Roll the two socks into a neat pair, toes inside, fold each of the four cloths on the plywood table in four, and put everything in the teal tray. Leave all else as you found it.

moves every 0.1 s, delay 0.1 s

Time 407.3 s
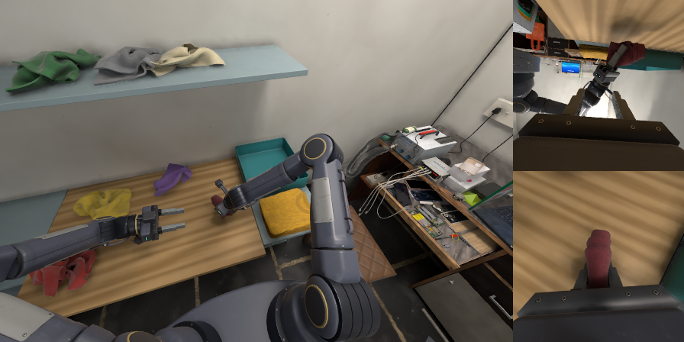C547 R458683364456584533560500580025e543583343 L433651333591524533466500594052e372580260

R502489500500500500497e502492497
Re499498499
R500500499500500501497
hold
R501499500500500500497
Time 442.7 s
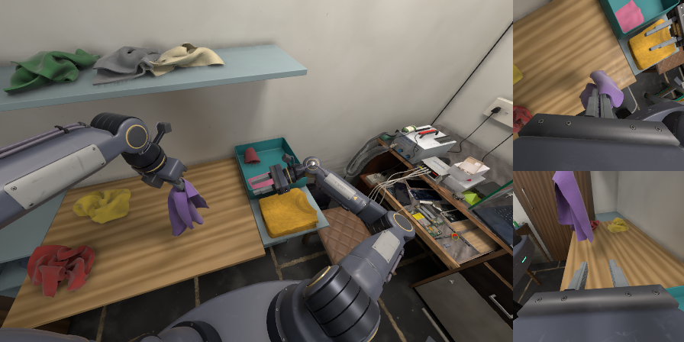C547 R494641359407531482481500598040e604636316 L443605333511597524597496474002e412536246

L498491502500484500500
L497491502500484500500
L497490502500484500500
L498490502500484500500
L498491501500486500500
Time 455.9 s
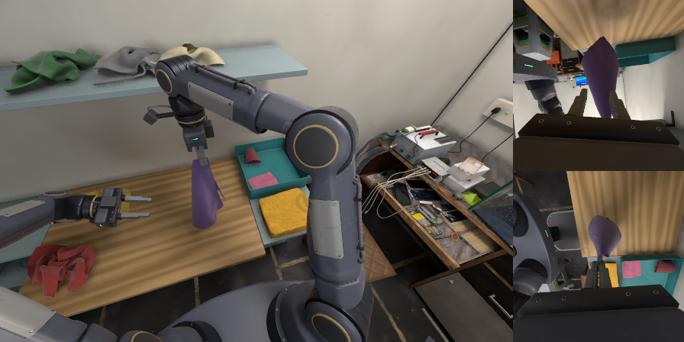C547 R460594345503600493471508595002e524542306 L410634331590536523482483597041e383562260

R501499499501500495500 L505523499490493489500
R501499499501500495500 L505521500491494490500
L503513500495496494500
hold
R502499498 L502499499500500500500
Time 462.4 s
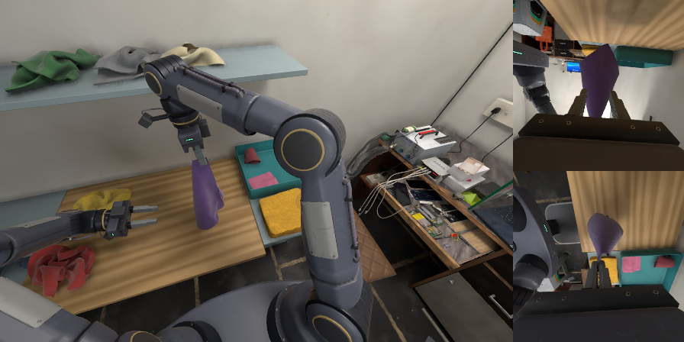C547 R460593345511599495471508595002e520543306 L412644331593524528471500596041e377573264

R500499500502493499500
R499499501504485498500e498502502
R499499501505482498500
R500499501505482498500
R499498500504482498500
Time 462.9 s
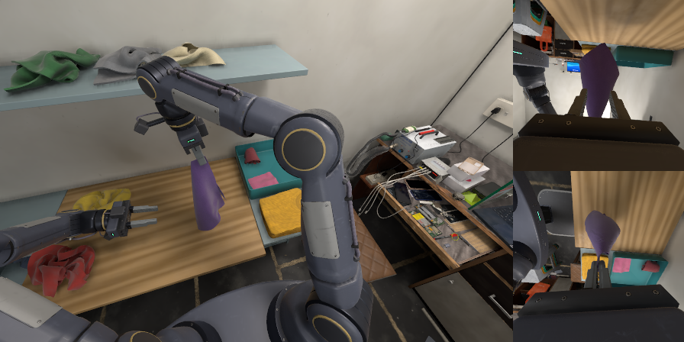C547 R459593345513599502452504588002e520543306 L412644331593524528471500596041e377573264

R498498500504481498500
R499499501505481498500
R500499501505482499500
R499498500505482499500
R499498500505482498500
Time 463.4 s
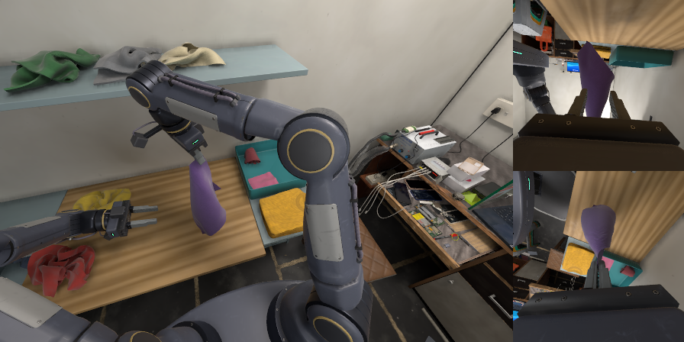C547 R458593346513598517423499564002e521541303 L412644331593524528471500596041e377573264

R499499500505482498500
R499499501504482498500
R499498501504482498500
R499498500505482498500
R499499500505482499500
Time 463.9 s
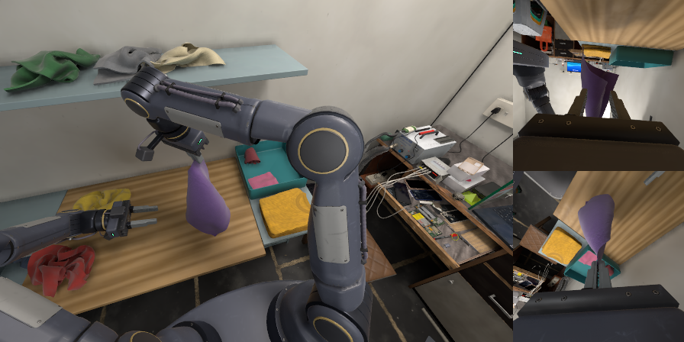C547 R457592347510596527408499539002e523540302 L412644331593524528471500596041e377573264

R499499500504482499500
R500499500504482498500
R499498500505482498500
R499498500505482500500
R499498500504483502500
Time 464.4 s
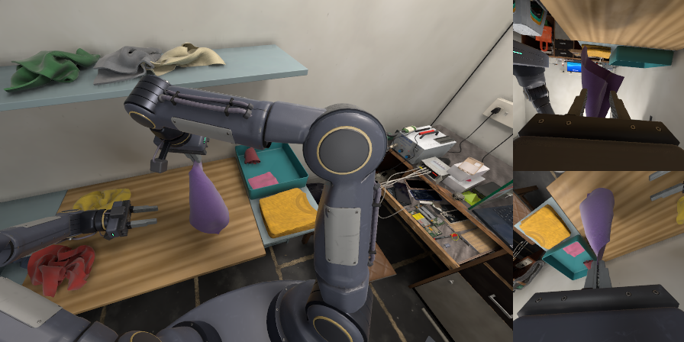C547 R455592347502593538400499506002e528538300 L412644331593524528471500596041e377573264

R500499500503483502500
R500499500504483502500
R499499500504483502500
R499498500504483503500
R499498501504483503500
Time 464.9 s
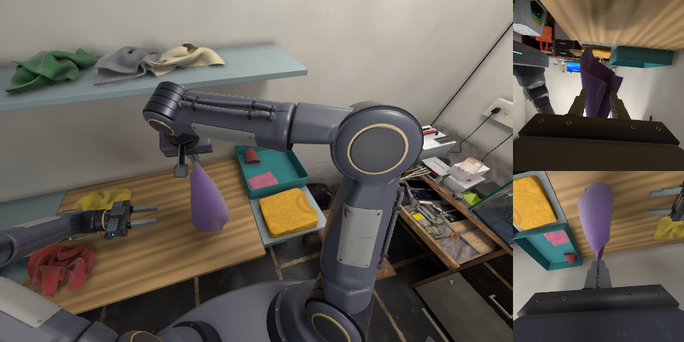C547 R454592348486590542403497475002e536536299 L412644331593524528471500596041e377573264

R499498500504483502500
R499499500504483502500e515501502
R499499499504484502500
R500498500504483502500
R499498500504483502500
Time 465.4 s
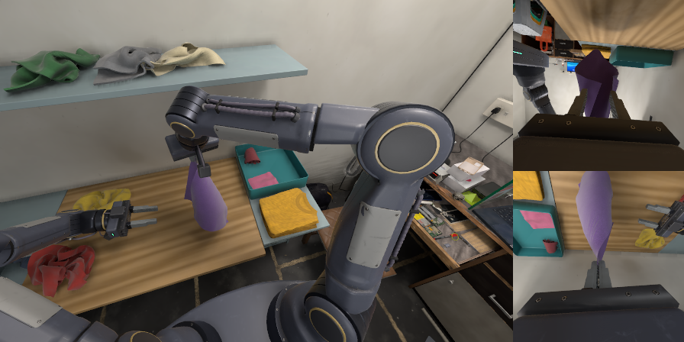C547 R453591348468585541418496443002e546536298 L412644331593524528471500596041e377573264

R499499500503483503500
R499499500504483503500
R500499500504483502500
R499498499504483502500
R499498499504483502500
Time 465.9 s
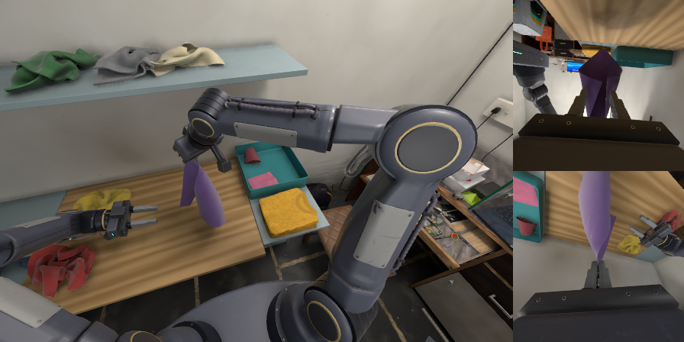C547 R452591349454581535437497422002e551537299 L412644331593524528471500596041e377573264

R500499500504484502500
R501499500502490502500
hold
hold
hold
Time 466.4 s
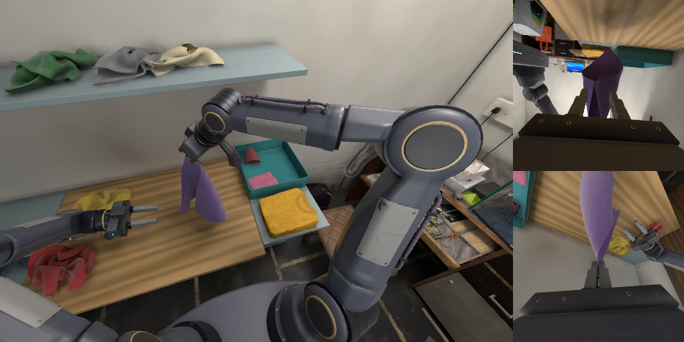C547 R451591349445579529452499412002e555538300 L412644331593524528471500596041e377573264

R501499499
hold
hold
hold
hold
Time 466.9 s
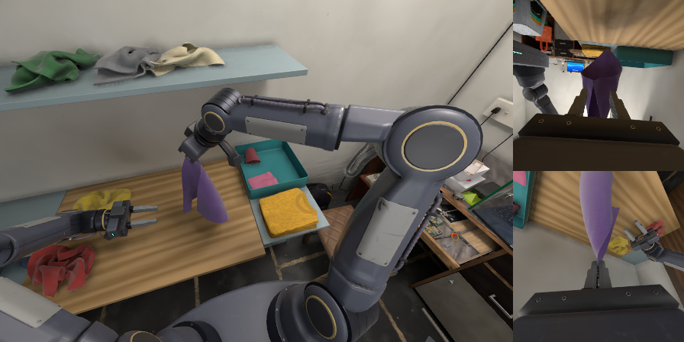C547 R451591349446579529452499412002e555538300 L412644331593524528471500596041e377573264

hold
hold
hold
hold
hold
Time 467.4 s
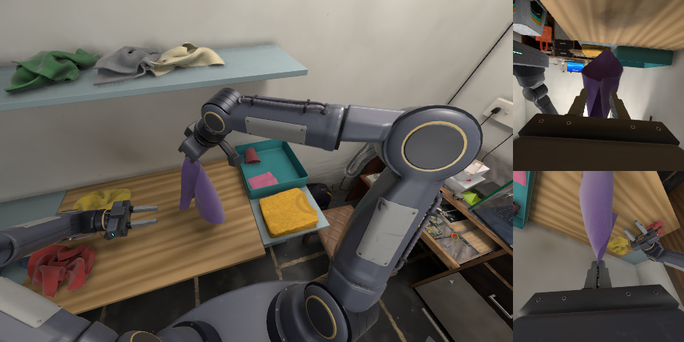C547 R451591349446579529452499412002e555538300 L412644331593524528471500596041e377573264

hold
hold
hold
hold
hold
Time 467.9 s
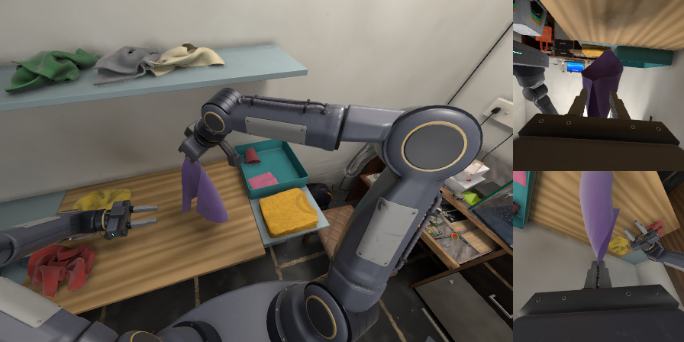C547 R451591349446579529452499412002e555538300 L412644331593524528471500596041e377573264

hold
hold
hold
hold
hold
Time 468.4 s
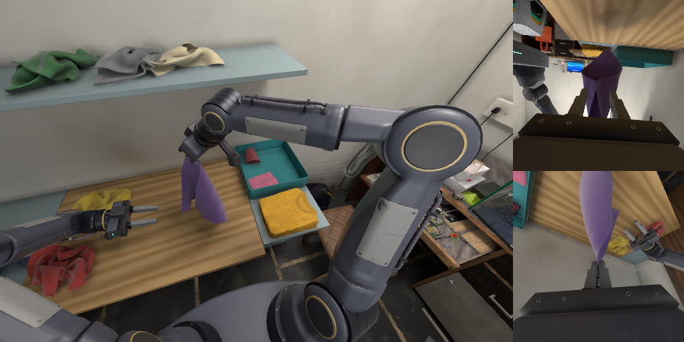C547 R451591349446579529452499412002e555538300 L412644331593524528471500596041e377573264

hold
hold
hold
hold
hold
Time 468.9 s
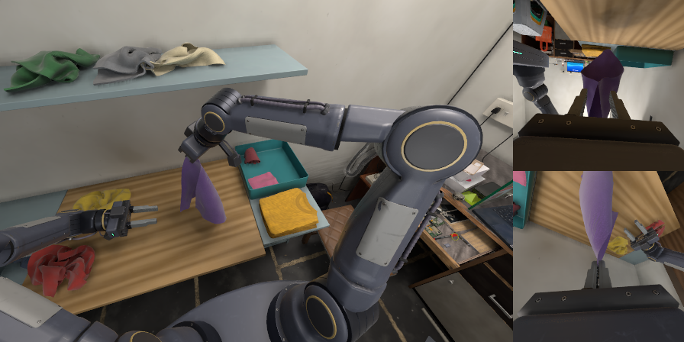C547 R451591349446579529452499412002e555538300 L412644331593524528471500596041e377573264

hold
hold
hold
hold
hold
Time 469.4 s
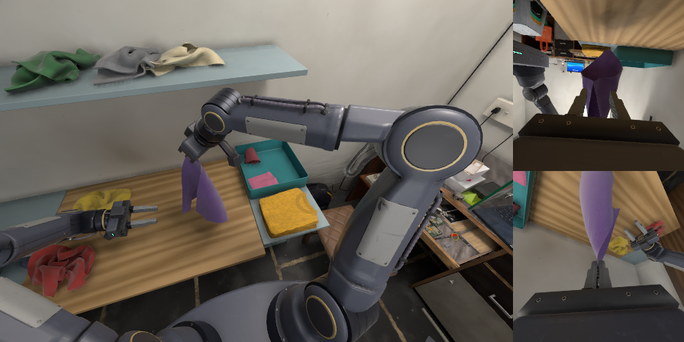C547 R451591349446579529452499412002e555538300 L412644331593524528471500596041e377573264

hold
hold
hold
hold
hold
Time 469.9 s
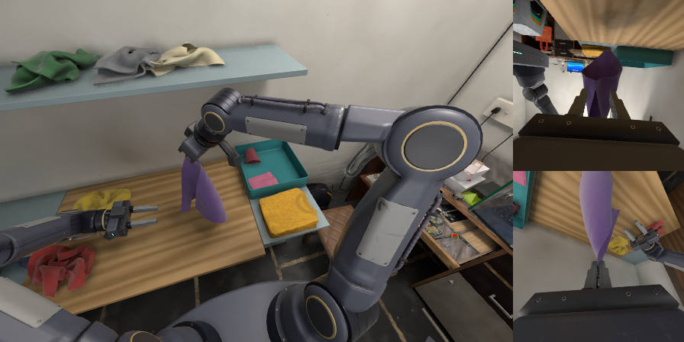C547 R451591349446579529452499412002e555538300 L412644331593524528471500596041e377573264

hold
hold
hold
hold
L508498500500494500497
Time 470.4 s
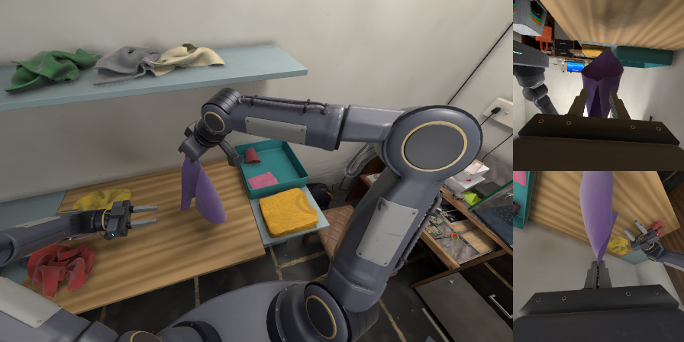C547 R451591349446579529452499412002e555538300 L412644331593524528471500596041e377573264

L514498500500488501500
L518498500500485501500
L518498500499485501500
L517498500499485501500
L516498500500485502500
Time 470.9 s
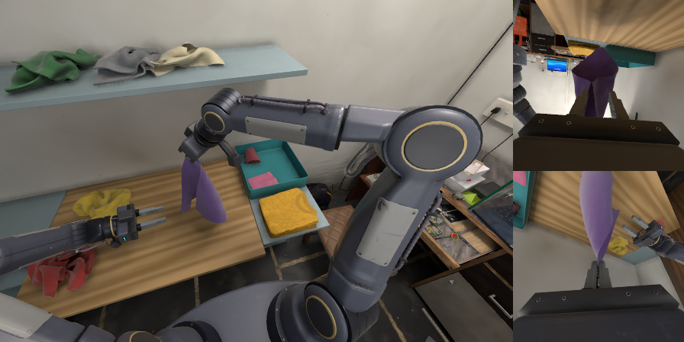C547 R451591349446579529452499412002e555538300 L419643332584526548451500587038e379566258

L517499500500485502500
L516499500499486501497
L511499500
L504499499500497500500
hold
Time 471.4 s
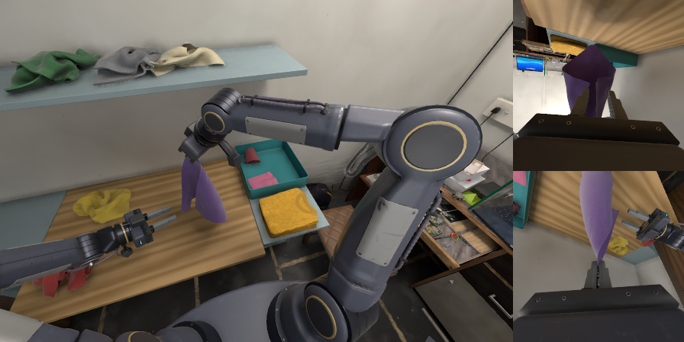C547 R451591349446579529452499412002e555538300 L426643333572528564433500575035e381561253

hold
hold
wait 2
L509502506
L516505512500500500497
L517505514
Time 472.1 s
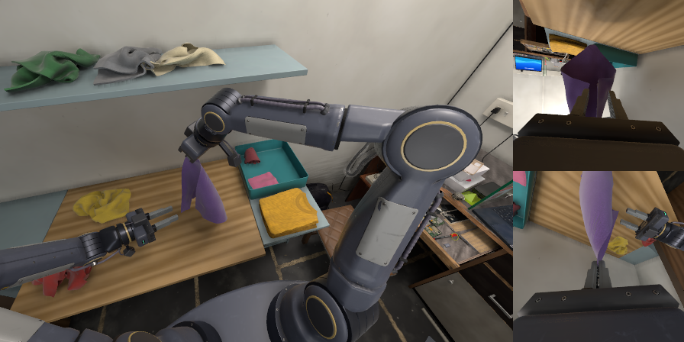C547 R451591349446579529452499412002e555538300 L428644334571527564433500574035e381561253

L515504512
L510502507
L507501504500500500497
hold
L502500500
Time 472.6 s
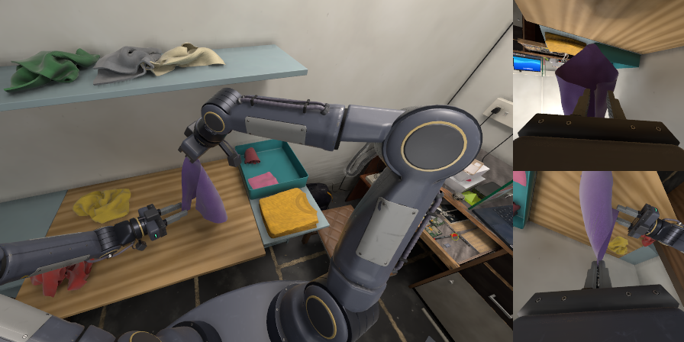C547 R451591349446579529452499412002e555538300 L433646339571527564433500574030e380565258

hold
L501499499500500500470
hold
hold
hold
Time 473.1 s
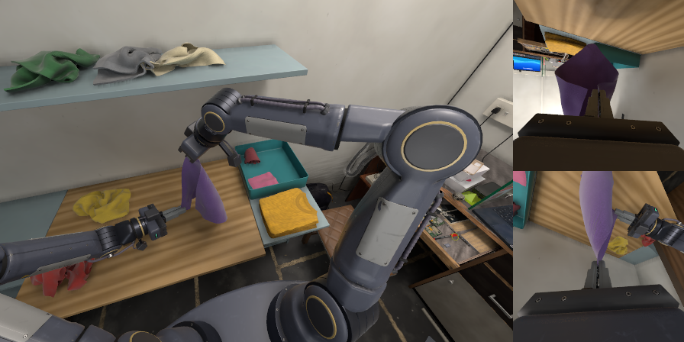C547 R451591349446579529452499412002e555538300 L433646339571527564433500574002e380565258

hold
hold
R508504497500495500500 L494496494497503506500
R515509495501491500500 L487493489493505511500
R519511494501489501500 L484490486491506513500
R517511493500489501500 L485489486491506512500
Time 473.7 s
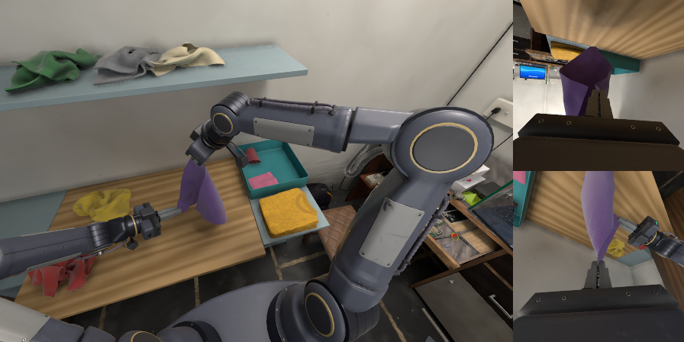C547 R455593348443578525459500409002e558538299 L429644336571538559436499577002e384559257

R515511494500489501500 L485489487491506513500
R514512493500489501500 L487490487491507513500
R514512493500489501500 L488489488491507513500
R513512493500489501500 L490489488492506512500
R511512492500489501500 L491488488492506512500
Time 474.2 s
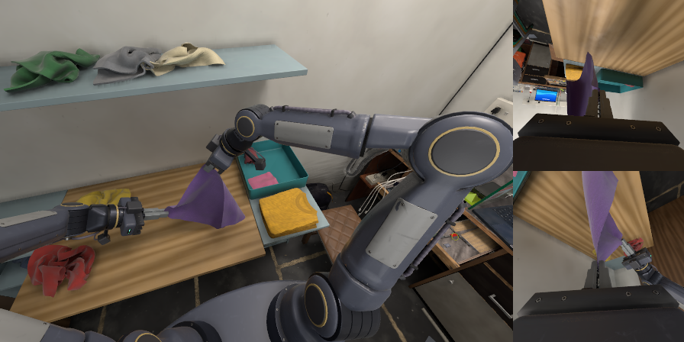C547 R463600344437577512480499402002e566540299 L421638329564565541447499585002e398545251

R510513492500489501500 L492488488491506513500
R509513492499489500500 L493487489491506513500
R509513492498489500500e510511513 L494487489492506513500
R508513491498489501500 L494487490492507513500
R508514491498489501500 L495487490492507513500
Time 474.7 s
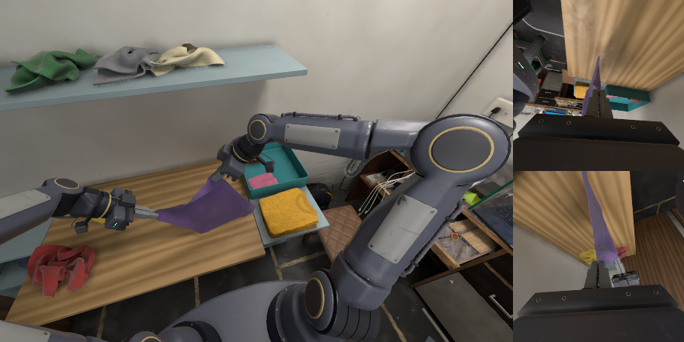C547 R467607341435576498500497400002e571544304 L417631324551583523457501590002e406539247

R508514491497489501500 L495485490492506513500
R507514491497489501500 L496485490492506513500
R506515491498489501500 L497485490492507514500
R505515491498489500500 L497485490492507513500
R505515490498489500500 L498485491492506513500
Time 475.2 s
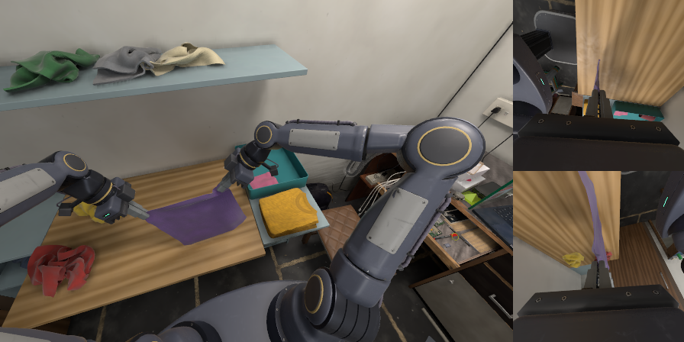C547 R470615337436575483518493402002e574550310 L415624319532594507466505594002e410537245

R504514491498490501500 L499485491493506512500
R502508494498494500500 L500490494496504508500
R501503497
L500499499499500500500
hold
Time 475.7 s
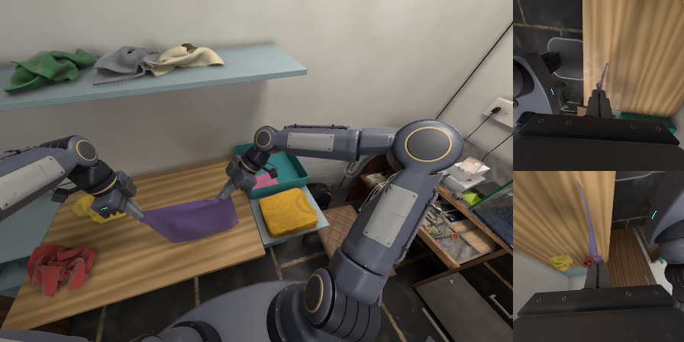C547 R471620334438574473529490405002e575555315 L415619317519598497471509595002e412536245

hold
hold
hold
hold
hold
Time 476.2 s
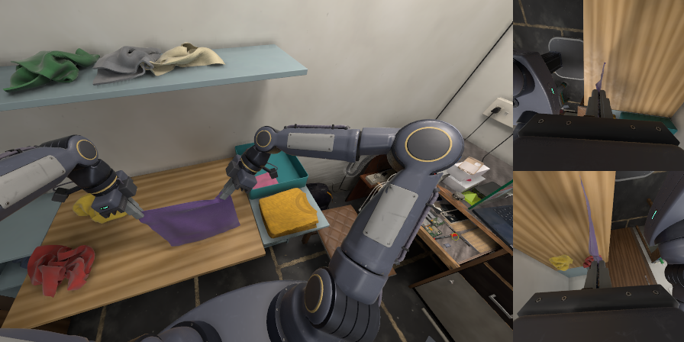C547 R471620334438574473529490405002e575555315 L415620317519598496471509595002e412536245

hold
hold
hold
hold
hold
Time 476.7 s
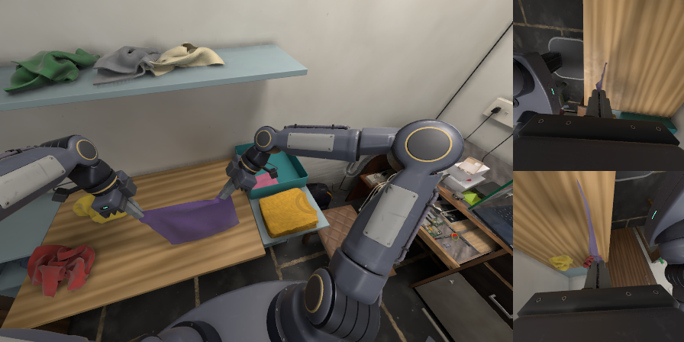C547 R471620334438574473529490405002e575555315 L415620317519598496471509595002e412536245

hold
hold
hold
hold
hold
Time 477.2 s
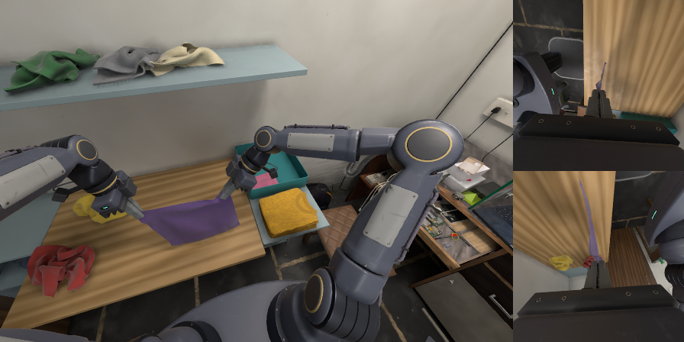C547 R471620334438574473529490405002e575555315 L415620317519598497471509595002e412536245

hold
hold
R494499483499500500500 L494500482499500500500
R487500466497500499500 L488500467497500499500
R485501459497499499500 L485501460496500499500
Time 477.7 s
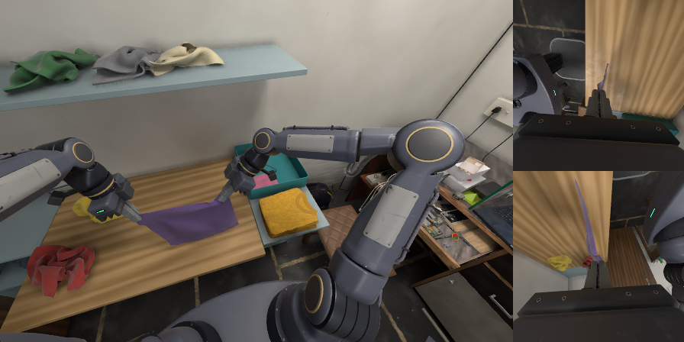C547 R469620329438574472529489405002e574554314 L413620312519598495471510595002e412536243

R487502463496499499500 L487502462495500499500
R489502467495500499500 L490503466495500499500
R491503468496500499500 L492503469496500499500
R494504470496500499500 L494504470496500499500
R496505472496500499500 L496504472495501499500
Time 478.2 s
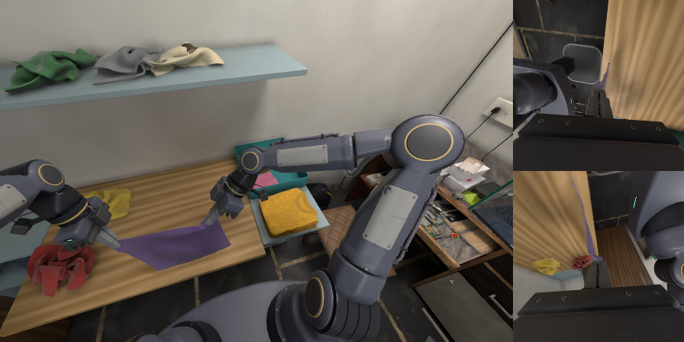C547 R463621310440573467529481406002e569550314 L407622293522597488471518594002e416534231

R498505474496500499500 L498505475495500499500
R500507477496500499500 L500507477496500499500
R503511478496500499500 L503512478496500499500
R505517479496499499500 L505517480496500499500
R506523484496500499500 L505523484497500499500
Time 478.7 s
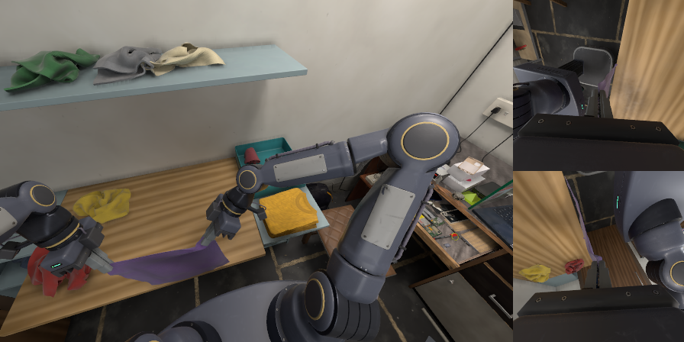C547 R463627298442572461529474408002e567551315 L407627281524595480472526592002e417534228

R505529488497500499500 L505528487497500499500
R503534493 L503534493
R501537498 L501536498
R500537500 L500537500
R500536501 L500536501
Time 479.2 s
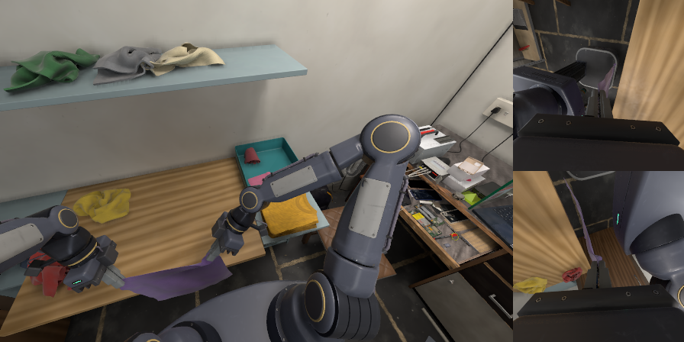C547 R464643295442571459529470409002e564557324 L409643278525594477472529591002e413535235

R500531505 L499531504
R499526509 L498526508
R496522515501500500500 L496522515501500501500
R495520520502500500500 L494519520502500501500
R493518525 L493518525
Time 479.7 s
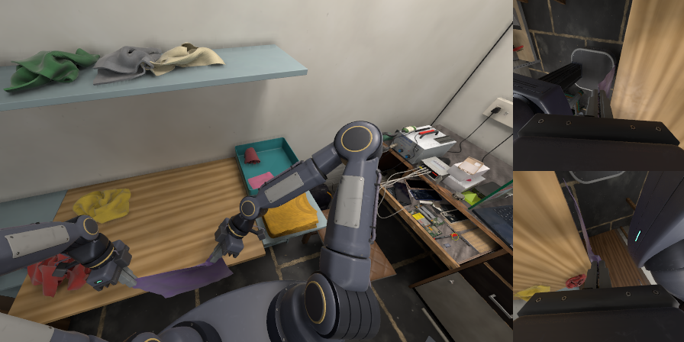C547 R462659301442571460529472409002e557569335 L407659284524595478472528592002e405541252

R493517527 L492517527502500500500e486516526
R493516528501500500500 L492515528e487516524
R493514527502500501500 L492514527502500501500
R492513527502500501500 L493513527502500501500
R493513526502500501500 L493512526502500501500
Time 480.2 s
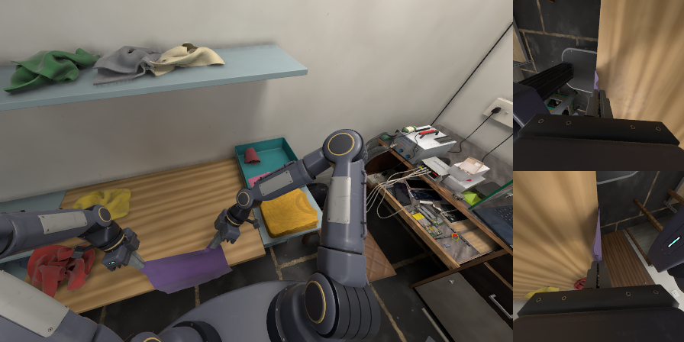C547 R458668316442571461529474408002e555579340 L402668299524595481472526592002e399549265

R493512526503500500500 L493512526503500501500
R493511526503501500500 L493512526
R492510527503501501500 L492511528503500501500
R492510528502500501500 L492510528
R492510530502500501500 L492509529503500501500
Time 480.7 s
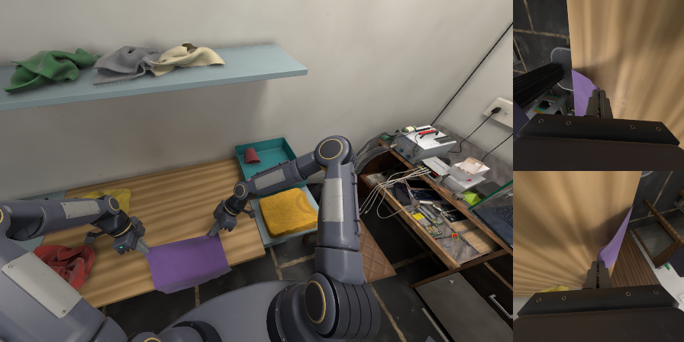C547 R454674329441572465529478407002e553585343 L398674312523596484471522593002e397555273

R492509530503500501500 L492509530
R491508531 L491509531503500501500
R491508531503500500500 L491509531503500501500
R491508532503500501500 L491508532503500501500
R490508534504500501500 L490507534503500501500e496522516
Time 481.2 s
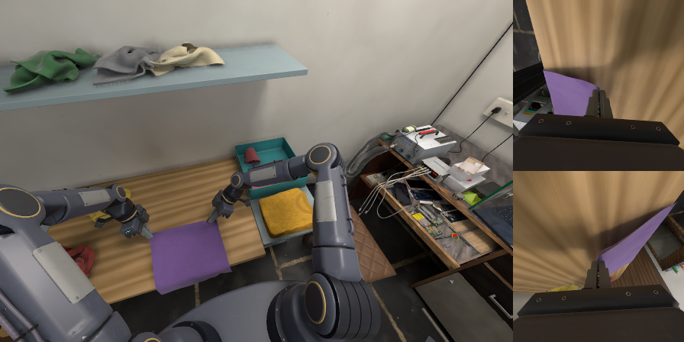C547 R449679345440573467530482406002e549593346 L393679329522597489471518594002e396564282

R490507537504500501500 L490506536504500501500
R489506538504500501500 L489506538504500501500
R489506539504501501500 L489506539504500501500
R490507538504501501500 L489507538504500501500
R490507534504500501500 L490507534504500502500
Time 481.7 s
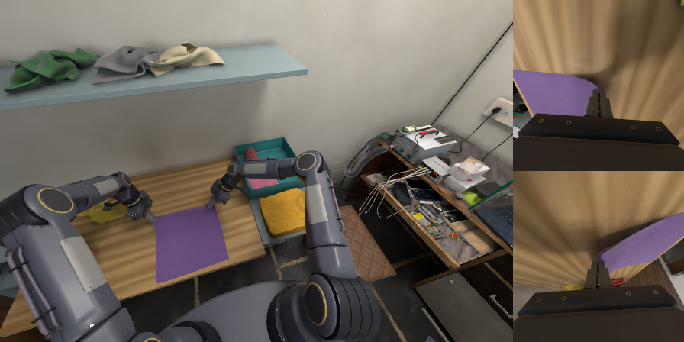C547 R442683367439574473529489405002e539605348 L386683350520598495471511595002e395579293

R491507531503500501500 L491507532504500502500
R492508529503500501500 L492508528503500501500
R493509525503500501500 L493509525503500501500
R494510522503500501500 L494510522503500501500
R495509519 L495510519503500501500
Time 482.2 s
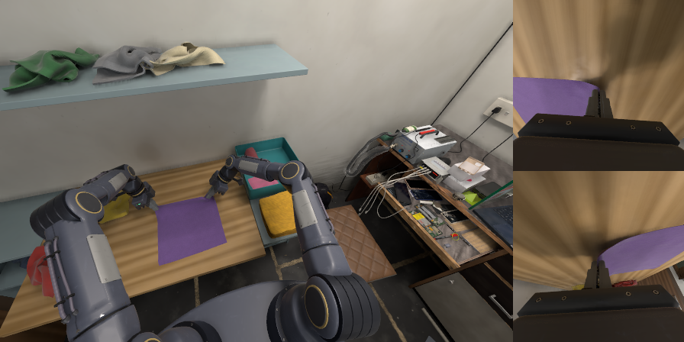C547 R438688382437574476530495405002e529615347 L382688365518598500471505595002e397593301

R497506511502500500500 L497506511
L500502503
hold
hold
hold
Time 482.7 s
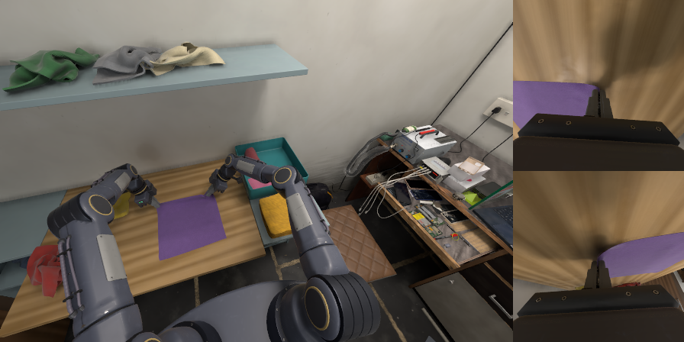C547 R437690385437575477530496405002e525618347 L381690369518598502470504595002e397597302

hold
R500499501500500501510 L500499501500500500510
R500499503500500501514 L500499503500500500514
R500499503 L500499503
R500498502 L499498502
R501496501 L499496501
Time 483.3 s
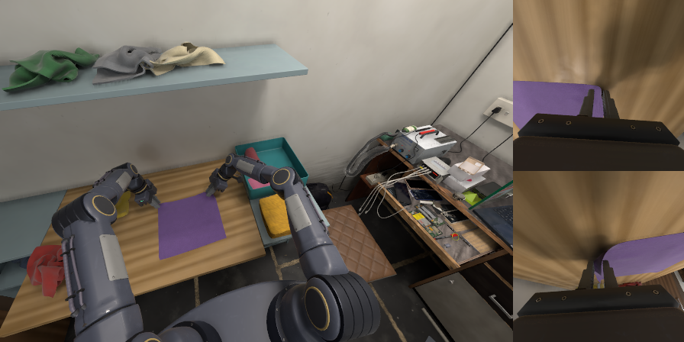C547 R436690387437574477530496405016e524619346 L381690370518598501470504595016e398599303

R502493500 L500495500
R504489500 L500491499
R505486500 L499487499
R505484500 L498485499
R505483500501500500505 L498485498501500499505
